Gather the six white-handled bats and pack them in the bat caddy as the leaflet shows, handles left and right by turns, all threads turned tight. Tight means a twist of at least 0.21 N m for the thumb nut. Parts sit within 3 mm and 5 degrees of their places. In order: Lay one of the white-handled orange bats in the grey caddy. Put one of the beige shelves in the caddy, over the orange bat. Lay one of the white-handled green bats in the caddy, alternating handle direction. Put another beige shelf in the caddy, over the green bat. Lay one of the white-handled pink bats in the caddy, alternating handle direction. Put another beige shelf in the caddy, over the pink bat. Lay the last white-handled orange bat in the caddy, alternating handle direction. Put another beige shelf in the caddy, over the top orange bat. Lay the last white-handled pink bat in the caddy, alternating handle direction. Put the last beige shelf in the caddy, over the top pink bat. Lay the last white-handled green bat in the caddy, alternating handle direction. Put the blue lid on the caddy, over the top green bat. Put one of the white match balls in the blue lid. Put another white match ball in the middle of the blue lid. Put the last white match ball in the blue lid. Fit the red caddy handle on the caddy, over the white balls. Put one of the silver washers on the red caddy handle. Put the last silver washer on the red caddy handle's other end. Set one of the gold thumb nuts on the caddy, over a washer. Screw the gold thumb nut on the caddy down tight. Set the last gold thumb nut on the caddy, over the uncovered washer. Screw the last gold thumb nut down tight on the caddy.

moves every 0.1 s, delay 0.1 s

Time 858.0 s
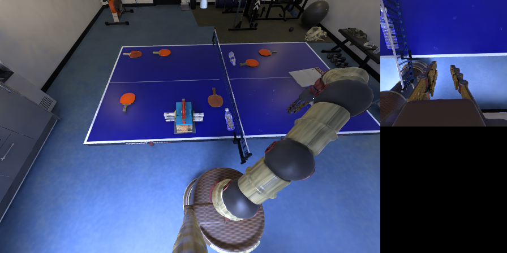C561 R675679381500600500600500507036e606572310 E497560

B496483504
B496480504
B495478505
B493476505
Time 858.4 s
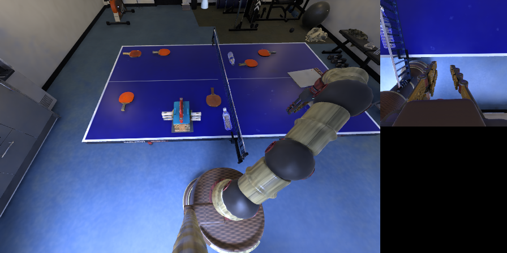C561 R675679381500600500600500507036e605572310 E497560

B493473506
B493471506
R499498499 B492469507
B491466507
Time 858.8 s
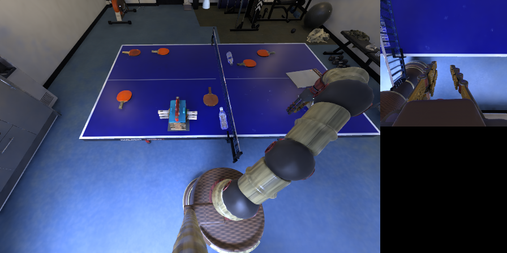C560 R675679381500600500600500507036e605572310 E497560

B491464507
B490462508
B490461509
B489459509
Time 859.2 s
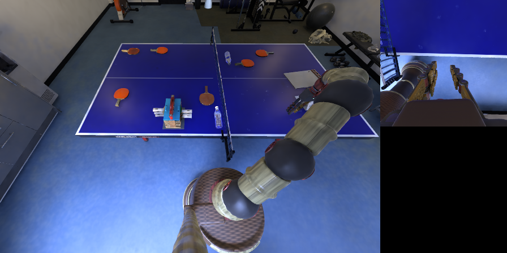C561 R675679381500600500600500507036e604572310 E497560

B489457509
B489455509
B488454510
B488452510
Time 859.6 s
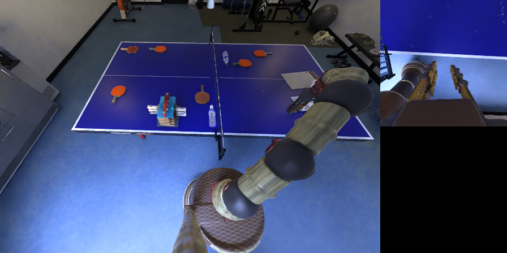C560 R675679381500600500600500507036e604572310 E497560

B488451510
B487450511
B487449511
B487448511
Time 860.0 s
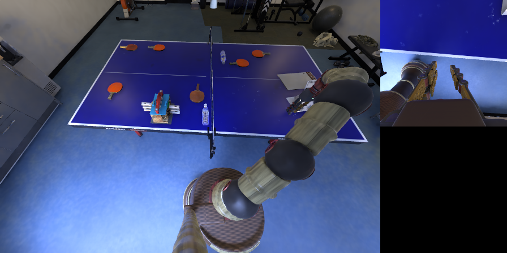C560 R675679381500600500600500507036e603572310 E497560

B487447511
B486447512
B486446512
B486445511
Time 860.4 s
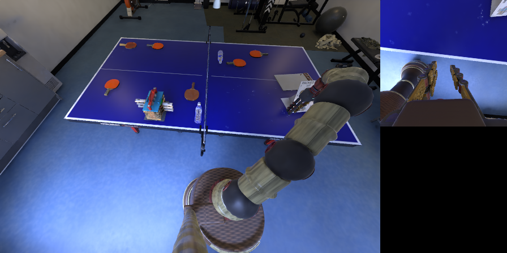C561 R675679381500600500600500507036e603572310 E497560

B486445511
B486445512
B486445512
B486445512
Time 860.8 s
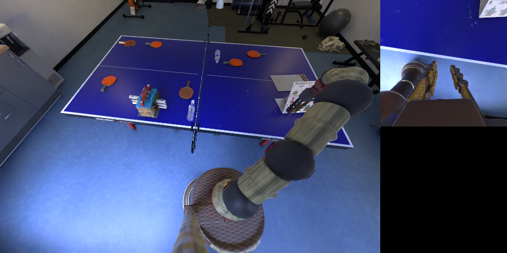C560 R675679381500600500600500507036e603572310 E497560

B486445512
B487446512
B487446511
B486447511
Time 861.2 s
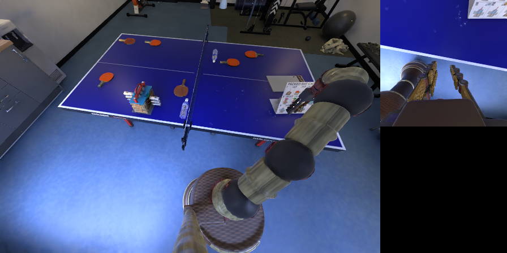C560 R675679381500600500600500507036e603572311 E497560

B486447511
B487448511
B487449511
B488450511
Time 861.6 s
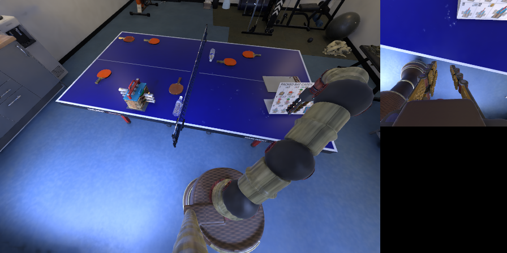C560 R675679381500600500600500507036e603572310 E497560

B488452510
B488453510
B488454510
B489456510
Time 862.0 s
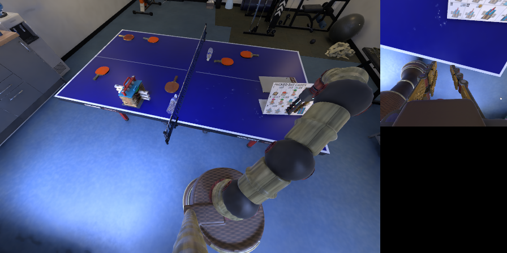C560 R675679381500600500600500507036e603572310 E497560

B489458509
B489459508
B490461508
B491463508
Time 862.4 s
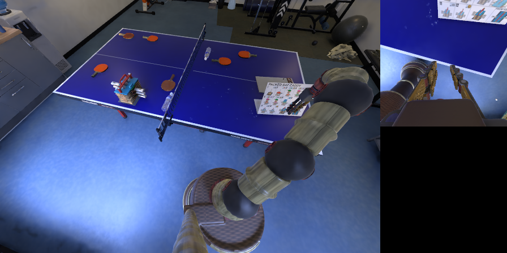C560 R675679381500600500600500507036e604572310 E497560

B491465508
B492467507
B492469507
B493471506
